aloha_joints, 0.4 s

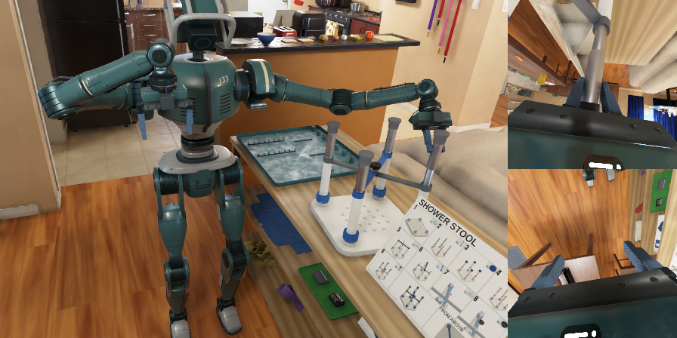R joints 106 44 -70 109 -68 114 -108, 377 -178 478, 0 0 -100, 0 100 0, 110. L joints 53 67 -9 48 81 -84 -51, 513 656 374, 66 -21 -72, 30 95 0, 31. Torso joints 490. Base. Camera 1370 -335 909, -81 34 -48, 36 93 4
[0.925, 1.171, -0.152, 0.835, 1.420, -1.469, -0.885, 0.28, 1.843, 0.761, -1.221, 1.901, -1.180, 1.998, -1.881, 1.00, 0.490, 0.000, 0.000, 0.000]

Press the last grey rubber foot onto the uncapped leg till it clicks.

[0.874, 1.169, -0.133, 0.839, 1.438, -1.443, -0.897, 0.00, 1.843, 0.761, -1.221, 1.900, -1.179, 1.998, -1.881, 1.00, 0.490, 0.000, 0.000, 0.000]
